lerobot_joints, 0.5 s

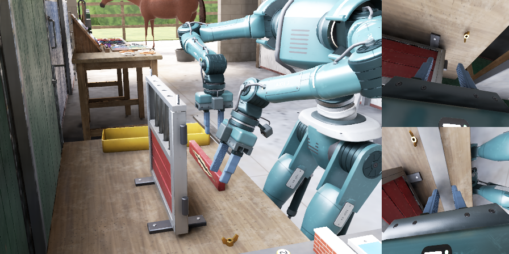R joints 82 33 -104 123 74 -79 3, 324 -91 167, 0 -1 -100, -100 1 0, 32. L joints 79 59 -106 128 43 -68 82, 412 218 162, 42 0 -91, -2 100 0, 58. Torso joints 406. Base. Camera 705 1036 552, -25 -92 -30, -96 27 -1
{"right_j1.pos": 82.0, "right_j2.pos": 33.2, "right_j3.pos": -103.8, "right_j4.pos": 123.3, "right_j5.pos": 73.9, "right_j6.pos": -79.2, "right_j7.pos": 3.2, "right_grip.pos": 29, "left_j1.pos": 79.0, "left_j2.pos": 59.0, "left_j3.pos": -106.4, "left_j4.pos": 127.8, "left_j5.pos": 43.2, "left_j6.pos": -68.2, "left_j7.pos": 82.3, "left_grip.pos": 53, "t1.pos": 406.4, "forward.pos": 0.0, "left.pos": 0.0, "turn_left.pos": 0.0}

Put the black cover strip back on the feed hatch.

{"right_j1.pos": 93.7, "right_j2.pos": 26.3, "right_j3.pos": -92.4, "right_j4.pos": 112.7, "right_j5.pos": 92.3, "right_j6.pos": -88.4, "right_j7.pos": -3.0, "right_grip.pos": 0, "left_j1.pos": 75.8, "left_j2.pos": 56.1, "left_j3.pos": -110.1, "left_j4.pos": 105.0, "left_j5.pos": 68.7, "left_j6.pos": -60.6, "left_j7.pos": 61.7, "left_grip.pos": 42, "t1.pos": 405.8, "forward.pos": 0.0, "left.pos": 0.0, "turn_left.pos": 0.0}
